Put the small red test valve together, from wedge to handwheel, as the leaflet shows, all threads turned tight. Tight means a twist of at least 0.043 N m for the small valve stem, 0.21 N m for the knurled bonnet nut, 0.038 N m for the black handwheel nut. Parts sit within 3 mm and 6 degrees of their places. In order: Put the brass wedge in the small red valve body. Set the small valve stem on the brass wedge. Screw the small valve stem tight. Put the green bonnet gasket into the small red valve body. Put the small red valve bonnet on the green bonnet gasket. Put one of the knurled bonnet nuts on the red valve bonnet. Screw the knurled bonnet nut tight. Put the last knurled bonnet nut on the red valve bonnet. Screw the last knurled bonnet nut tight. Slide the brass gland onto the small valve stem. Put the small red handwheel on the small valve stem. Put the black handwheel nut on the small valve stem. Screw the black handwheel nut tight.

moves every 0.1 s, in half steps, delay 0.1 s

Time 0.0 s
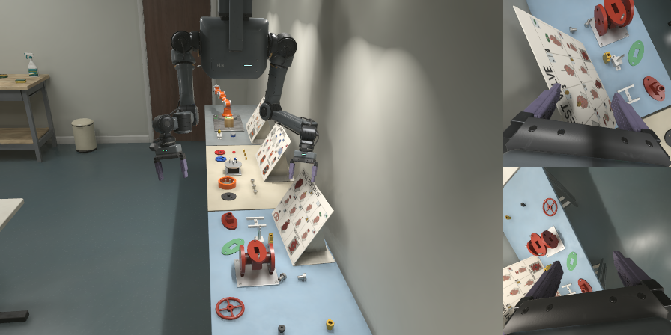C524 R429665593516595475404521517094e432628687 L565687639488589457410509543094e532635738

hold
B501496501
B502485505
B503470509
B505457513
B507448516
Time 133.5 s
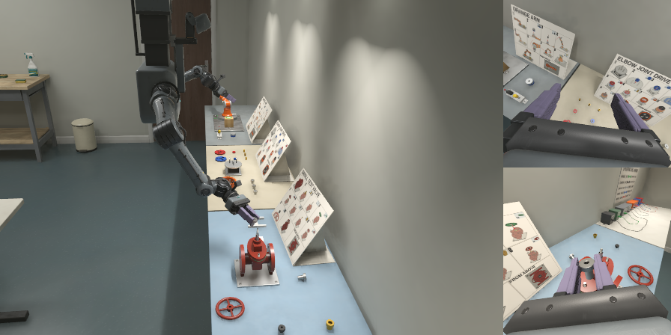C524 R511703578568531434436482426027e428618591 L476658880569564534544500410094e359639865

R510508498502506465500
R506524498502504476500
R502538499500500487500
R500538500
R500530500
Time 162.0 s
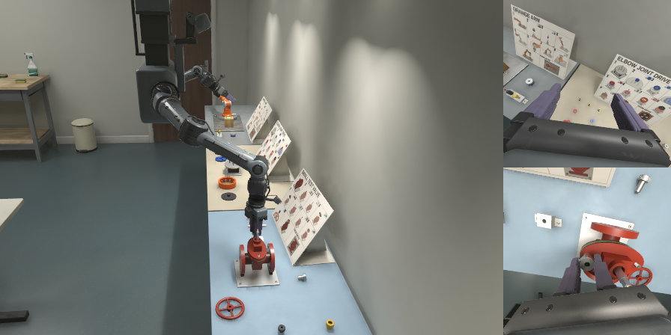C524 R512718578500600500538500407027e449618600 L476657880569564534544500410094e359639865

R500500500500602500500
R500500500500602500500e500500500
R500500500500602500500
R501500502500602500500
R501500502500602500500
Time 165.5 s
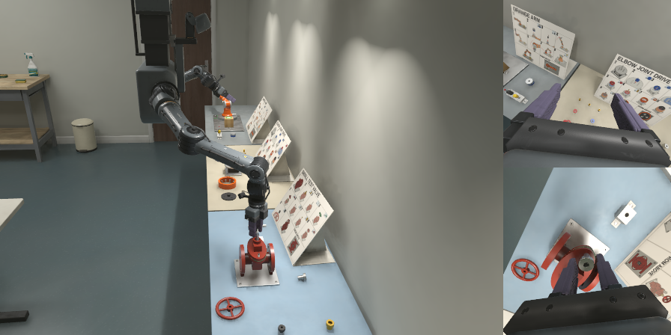C524 R512719579500600500550500587036e447626601 L476658880569564534544500410094e359639865

R500500500500396500500
R501500502500394500500
R500500500500394500500
R500500500500394500500
R500500500500394500500
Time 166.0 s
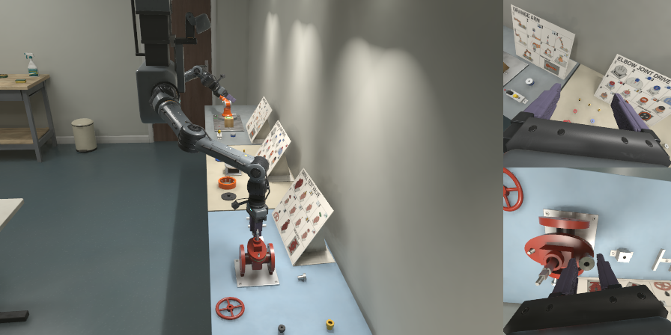C524 R512719579500600500452500588036e448624600 L476657880569564534544500410094e359639865

R500500500500396500500
R499500498500396500500
R500500500500394500500
R500500500500394500500
R500500500500394500500
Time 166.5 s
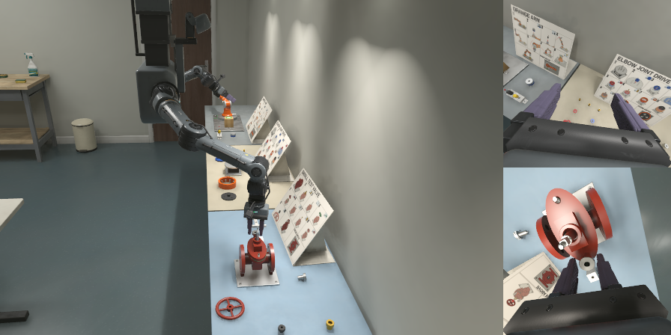C524 R512719579500600500400500505036e448623600 L476657880569564534544500410094e359639865

R500500500500396500500e502486499
R500498500500396500500
R502498499500394500500
R500500500500394500500
R500502500500394500500
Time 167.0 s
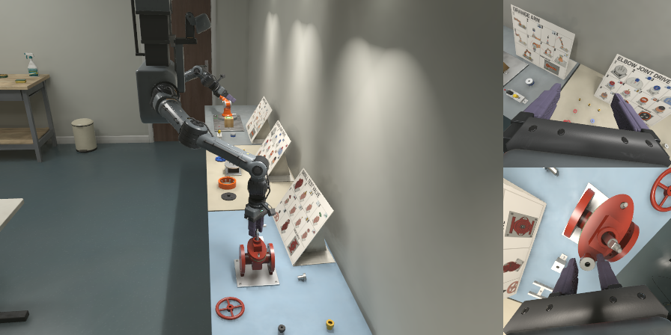C524 R512719578500600500443499418036e449620600 L476658880569564534544500410094e359639865

R500500500500394500500
R500500500500396500500
R500500500500396500500
R500500500500394500500
R500500500502394499500
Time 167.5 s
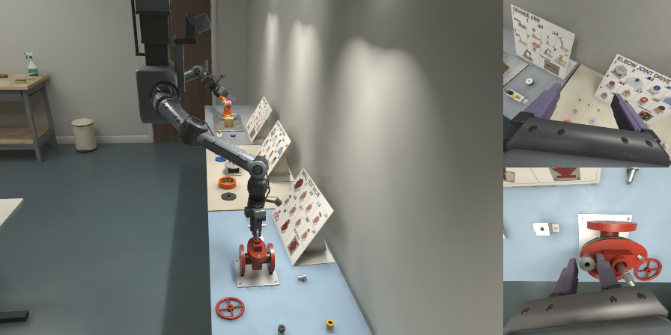C524 R512719578500600499540499408036e449618600 L476657880569564534544500410094e359639865

R500500500500396500500
R500500500500402500500e504486500
R500500500500440500500
R502498499500480500500
hold
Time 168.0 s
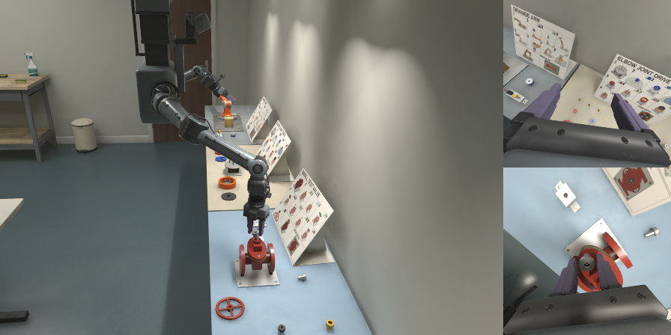C524 R512719578500600500593499463036e450615600 L476657880569564534544500410094e359639865

R501500502500500500464
hold
hold
hold
hold
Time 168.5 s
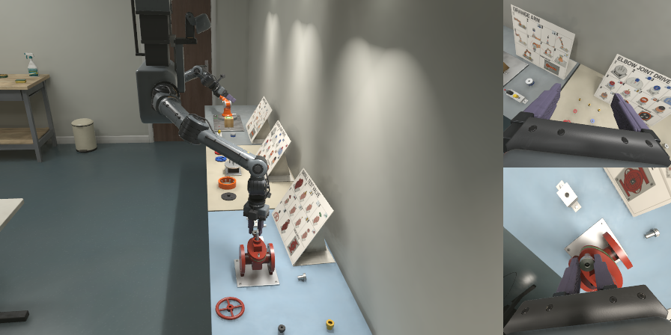C524 R512719579500600500593500463027e450615600 L476657880569564534544500410094e359639865

hold
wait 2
R499500498500544500500
R499500498500588500500
R499500498500602500500
R500500500500602500500
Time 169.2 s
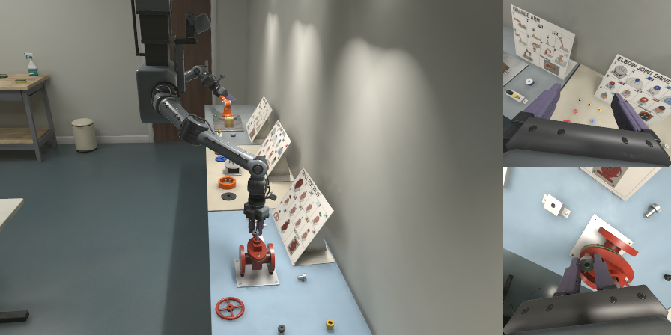C524 R512719579500600500569500428027e449616600 L476657880569564534544500410094e359639865

R500500500500602500500
R500500500500602500500
R498500501500602500500
R498500501500602500500
R498500501500602500500
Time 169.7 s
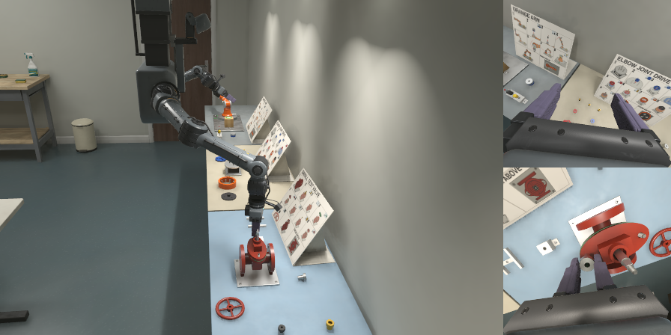C524 R512719578500600500478500403027e449619600 L476657880569564533544500410094e359639865

R499500503500602500500
R499500503500602500500
R499500503501602502500
R499500503503602501500
R500500504502602499500
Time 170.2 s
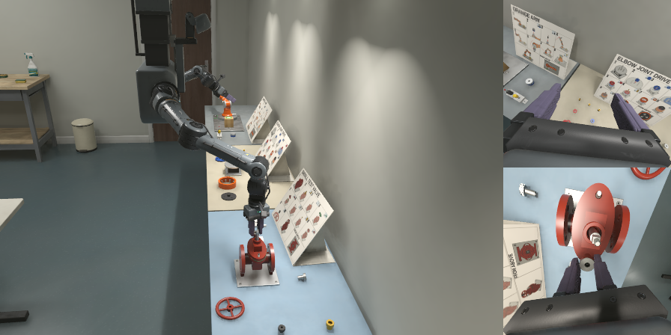C524 R512719578500600500406500465027e448621600 L476658880569564533544500410094e359639865

R500500504500602500500e502502499
R501500504500602500500
R501500504502602499500
R501500504502602499500
R501500504500602500500
